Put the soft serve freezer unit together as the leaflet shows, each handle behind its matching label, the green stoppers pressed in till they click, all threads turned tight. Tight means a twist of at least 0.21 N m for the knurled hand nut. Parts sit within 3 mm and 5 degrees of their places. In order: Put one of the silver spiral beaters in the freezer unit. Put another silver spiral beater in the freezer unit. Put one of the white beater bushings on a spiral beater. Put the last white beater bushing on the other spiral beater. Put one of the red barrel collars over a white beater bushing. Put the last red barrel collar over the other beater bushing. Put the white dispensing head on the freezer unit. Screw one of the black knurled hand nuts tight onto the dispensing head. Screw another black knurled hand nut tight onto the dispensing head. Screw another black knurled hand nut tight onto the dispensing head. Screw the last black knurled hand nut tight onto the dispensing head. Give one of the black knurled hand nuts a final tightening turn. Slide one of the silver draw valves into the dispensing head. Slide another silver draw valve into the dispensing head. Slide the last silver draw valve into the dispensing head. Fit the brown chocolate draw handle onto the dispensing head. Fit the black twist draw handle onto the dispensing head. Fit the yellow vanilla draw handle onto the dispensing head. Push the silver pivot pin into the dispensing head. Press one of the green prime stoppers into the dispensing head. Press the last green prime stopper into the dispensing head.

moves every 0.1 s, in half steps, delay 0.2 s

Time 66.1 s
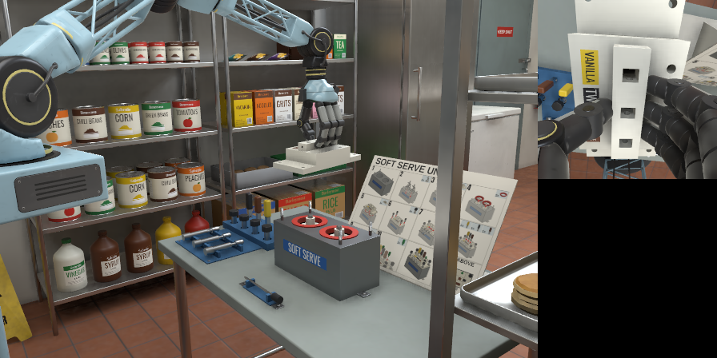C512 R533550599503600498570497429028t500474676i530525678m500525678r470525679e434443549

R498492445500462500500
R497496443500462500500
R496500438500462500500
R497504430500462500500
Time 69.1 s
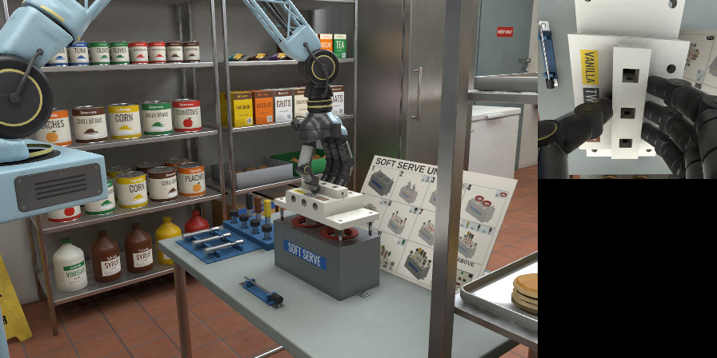C512 R529567532505600503582495557028t500474676i530525678m500525678r470525679e449414509

R500506500
R498504499
R498502499
R498502499
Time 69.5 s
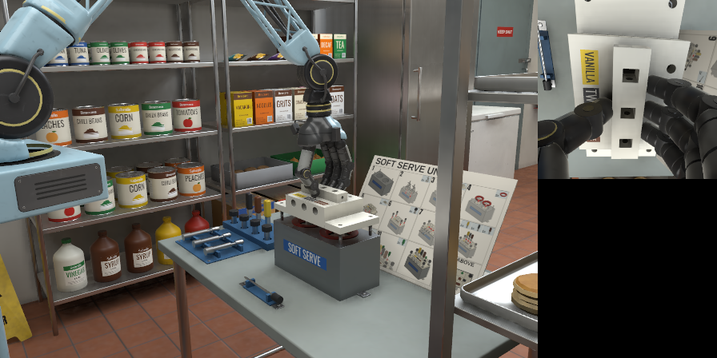C512 R529570532505600503582494557028t500474676i530525678m500525678r470525679e450415509

R499504497
R501506498
R499506497
R500504500
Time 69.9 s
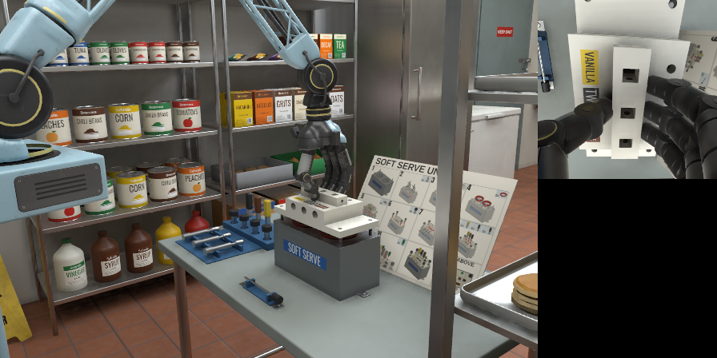C512 R529572532505600503582494557028t500474676i530525678m500525678r470525679e451416510

R498504499
R500504500
R498504499
R499504502
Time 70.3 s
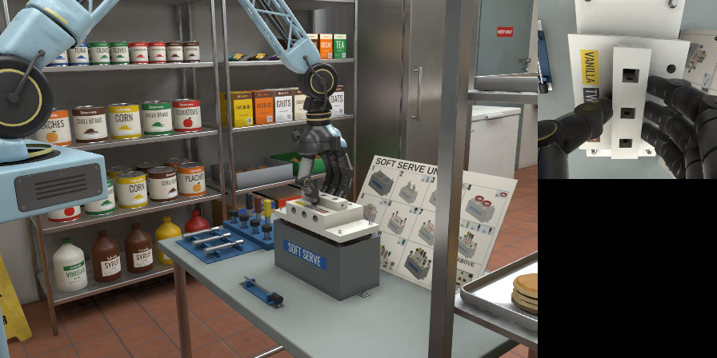C512 R529575532505600503582494557028t500474676i530525678m500525678r470525679e452417510

R497502501
R498500499
R498492499
Rt500527488m500483494r500482493
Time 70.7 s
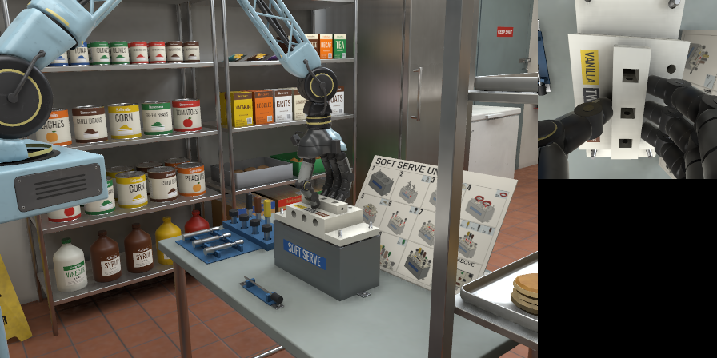C512 R529576532505600503582494557028t500474676i530525678m500525678r470525679e453418511

hold
hold
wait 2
R500500500t500516495i500491497m500490497r500490497
Rt500501500i500499500m500499500r500499500
